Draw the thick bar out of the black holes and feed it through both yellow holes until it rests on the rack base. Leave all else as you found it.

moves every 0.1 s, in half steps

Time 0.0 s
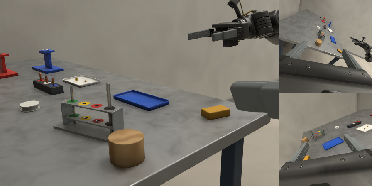C517 R542527468409509460460506592110e652553524 L529514311449520584579472555110e618530242

R500500500500500500460
R492498489502500498460e490458536
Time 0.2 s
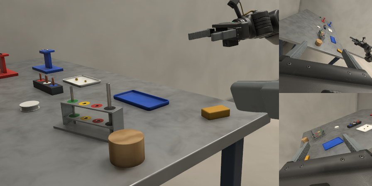C517 R542527468409509460460506592097e652553524 L529514311449520584579472555110e618530242

R481498473503500493460e462384587
R473502462505500491460e426334605
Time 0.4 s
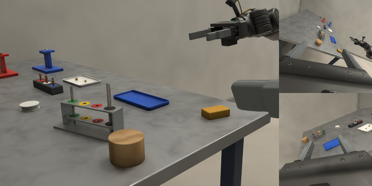C517 R539527465409512460460506592068e648543532 L529514311449520584579473555110e618530242

R474506468504502489460e412346579
R475506474504502489500e417398538
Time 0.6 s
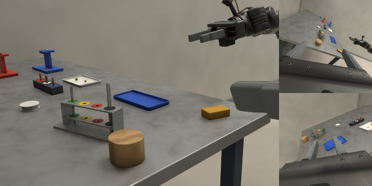C517 R537527462409515461461506592047e639526541 L528514311449520584579472555110e618531242

R479502473503502491500e427444512
R479500469505502491500e433482497 L502498500
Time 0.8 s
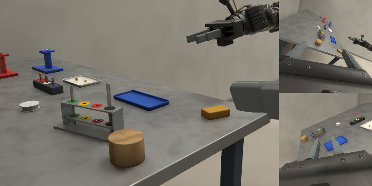C517 R534528458410519462462506592035e631520542 L528514311449520584579472555110e618530242

R475502462506502489500e424508482
R469502450506500487500e406516471
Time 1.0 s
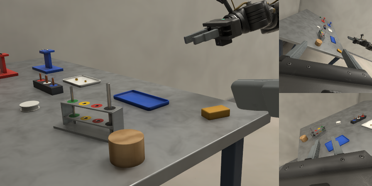C517 R531528454410524463463506593035e624521541 L529514311449520584579473555110e618530242

R465502445506500485500e386512460
R463500447508502485500e371490453
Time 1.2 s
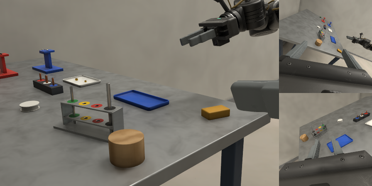C517 R528528448412529464464506593035e613523537 L529514311449520584579472555110e618530242

R463498449508502485500e366464447 L500500500
R465496449508502485500e367444441
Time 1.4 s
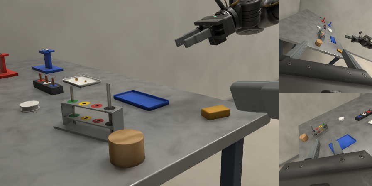C517 R524528443413534465465506593035e599521532 L528514311449520584579472555110e618530242

R460498444507502483500
R452498431511502478500e356410404
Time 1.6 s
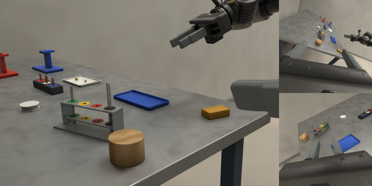C517 R520528437415540466465506594035e585515525 L529514311449520584579473555110e618530242

R446500422512502476500e369386394
R444498420512504476500e394374396
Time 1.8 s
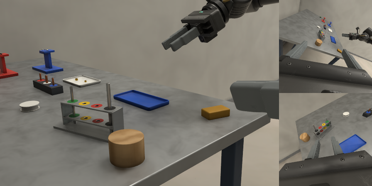C517 R514528428419549469466504594035e571504514 L528515311449520584579472555110e618530242

R444500420512504476500e418384396
R444502420512504476500e436392393
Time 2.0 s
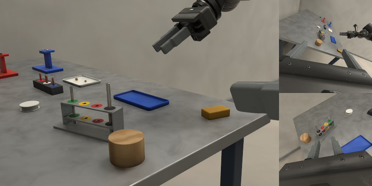C517 R508528420423557472468503595035e563492503 L529514311449520584579472555110e618530242

R443506422510504476500e450408395
R441512423510504476500e461438397
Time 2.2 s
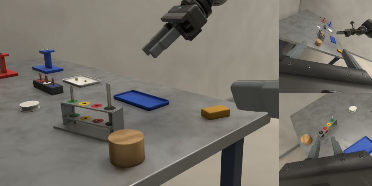C517 R501529412427564476470502595035e557482492 L529514311449520584579472555110e618530242

R444518430511502478500
R448526442509502480500
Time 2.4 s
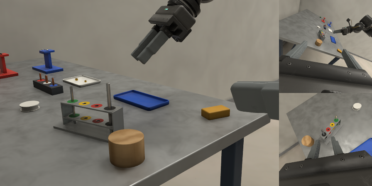C517 R495531405432570479471500596035e554478482 L529515311449520584579472555110e618530242

R459528460506502485500
R472528476502500489500
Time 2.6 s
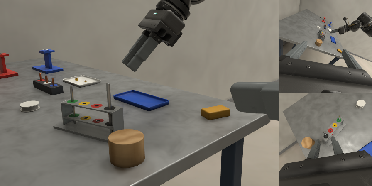C517 R491534402436574481472500596035e551479474 L528515311449520584579472555110e618530242

R484520488501500494500
R491512495501500496500
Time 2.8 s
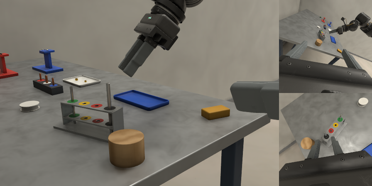C517 R490536401437576482472500596035e551480472 L529514311449520584579472555110e618530242

R495504497
R500502498
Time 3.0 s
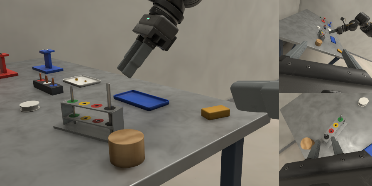C517 R489536401438576482472500596035e551480471 L529514311449520584579472555110e618530242

hold
hold
R489512498
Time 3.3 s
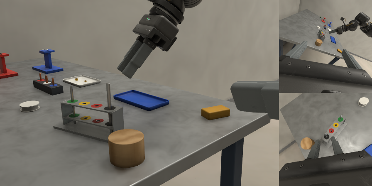C517 R489536401438576482472500596035e551480471 L529514311449520584579472555110e618530242

R479524495
R468536491
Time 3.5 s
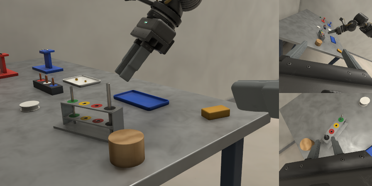C517 R487538400438576482472500596035e550482470 L529514311449520584579473555110e618530242

R464542490
R466542491
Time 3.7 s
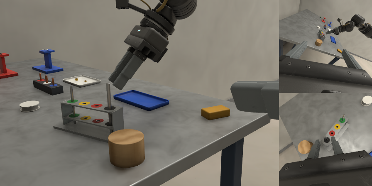C517 R485541399438576482472500596035e550485468 L529514311449520584579472555110e618530242

R472536492
R479524495
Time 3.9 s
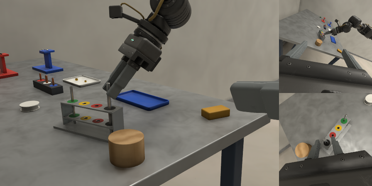C517 R480547398438576482472500596035e549487466 L528514311449520584579472555110e618530242

R487516496
hold
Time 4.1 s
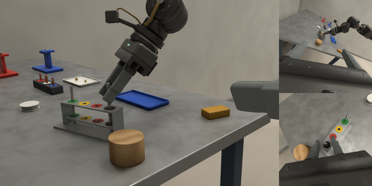C517 R479548398438576482472500596035e549489465 L529514311449520584579472555110e618530242

hold
hold
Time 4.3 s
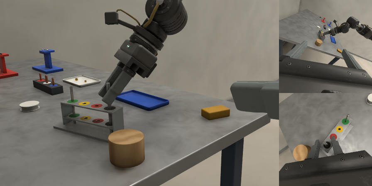C517 R479549398438576482472500596035e549489465 L529514311449520584579472555110e618530242

R500500500498500500464
R498500500
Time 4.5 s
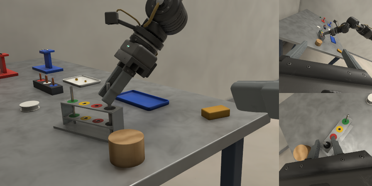C517 R479549398438576482472500596035e549489465 L529514311449520584579472555110e618530242

hold
R500500500
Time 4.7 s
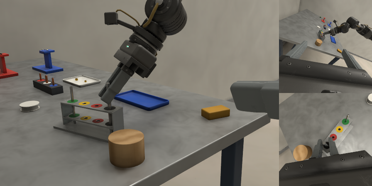C517 R479549398438576481472501596020e549489466 L529514311449520584579472555110e618530242

hold
hold
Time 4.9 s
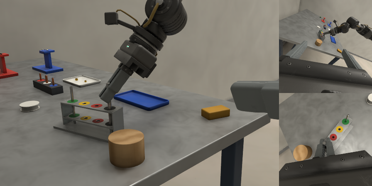C517 R479549398438576481472501596007e549489466 L529514311449520584579472555110e618530242

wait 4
R500496500
R500490500
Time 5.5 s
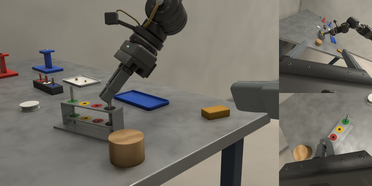C517 R479549398438576481472501596007e549489466 L529514311449520584579472555110e618530242

R500478500502500500500
R500468500
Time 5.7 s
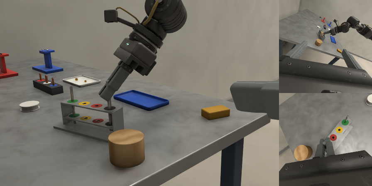C517 R478547398438576482472500596007e549488465 L528514311449520584579472555110e618530242

R500458500
R500454500
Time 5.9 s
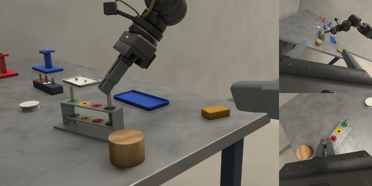C517 R479543398438576482472500596007e549485465 L529514311449520584579472555110e618530242

R500450502
R500452502
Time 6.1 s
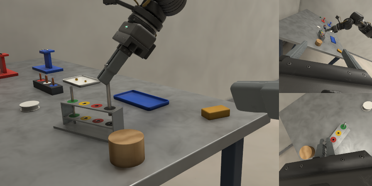C517 R478538398438576482472500596007e549482465 L529514311449520584579472555110e618530242

R498458502
R493466505
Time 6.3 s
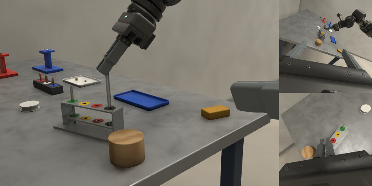C517 R478533398438576482472500596007e550480464 L529514311449520584579472555110e618530242

R480476513
R465484522
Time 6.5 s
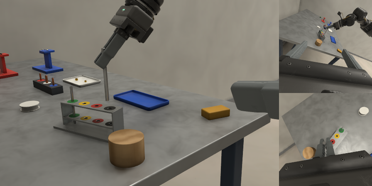C517 R477531399438576482472500596007e550478464 L529514311449520584579472555110e618530242

R452494530
R451502533
